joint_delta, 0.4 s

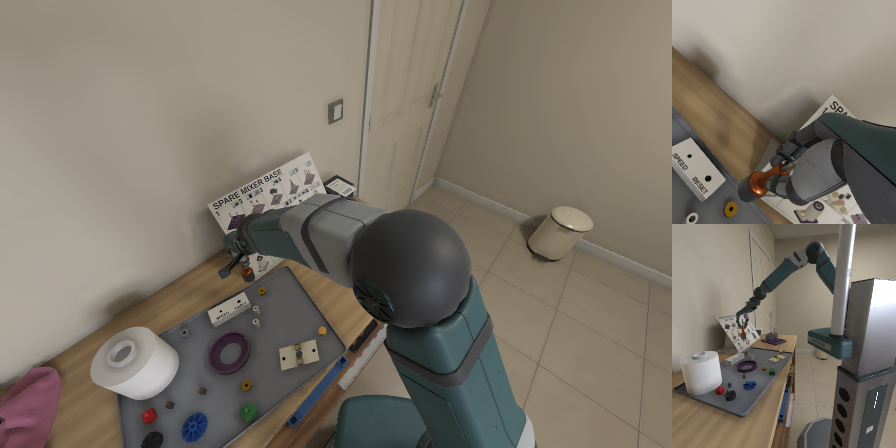R joints -57 27 101 12 0, 377 526 206, 2 4 -100, 54 84 5, 10, tips 15 36 124, 24 60 125, 6 61 125. Torso joints 686. Base. Camera 19 191 780, 69 15 -71, 21 -98 0

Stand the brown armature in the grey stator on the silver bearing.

R595462525514500490t502514496i498492497m500493497 B500500500
